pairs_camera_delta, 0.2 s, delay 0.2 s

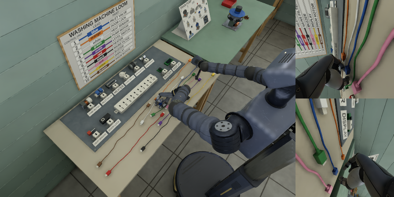R 412 -288 1639, 47 -10 88, -77 -53 36, 10, tips 15 28 124, 16 64 124, 7 43 73, -10 41 66, -21 39 59. L 76 53 1421, -51 85 17, 77 53 -36, 5, tips 15 -34 123, 16 -64 124, 7 -43 72, -10 -40 64, -21 -39 57. Base. Camera 1194, 3 -58 -81

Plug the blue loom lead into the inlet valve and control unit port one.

R: position x=-1 y=+10 z=+14 grip=+2 thumb thumb_x=+0 thumb_y=-2 thumb_z=+1 index index_x=+0 index_y=+3 index_z=+1 middle middle_x=+0 middle_y=+0 middle_z=+1 ring ring_x=+0 ring_y=+0 ring_z=+1 little little_x=+0 little_y=+0 little_z=+1 | L: position x=+12 y=-13 z=+10 rotation rx=+0.0 ry=+0.1 rz=+0.0 grip=-5 thumb thumb_x=+0 thumb_y=-3 thumb_z=-1 index index_x=+0 index_y=+4 index_z=-1 middle middle_x=+0 middle_y=+0 middle_z=-5 ring ring_x=+0 ring_y=+0 ring_z=-4 little little_x=+1 little_y=-1 little_z=-4 | base forward=+0 left=+0 turn_left=+0.0
